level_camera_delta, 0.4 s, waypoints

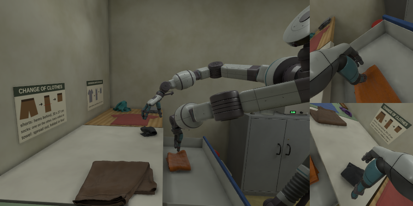R -8 318 1289, -1 100 -1, -85 -1 -52, 119, tips 21 -14 152, 30 130 154, 6 130 154. L 180 516 1179, 0 100 -9, -7 -9 -99, 40, tips 21 -28 153, 30 -88 154, 6 -88 154. Base. Camera 1291, 0 16 99, 100 -2 0

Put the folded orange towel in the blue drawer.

R500500500t500500500i500500500m500500500 L494535501506499500499t500500500 B500500500
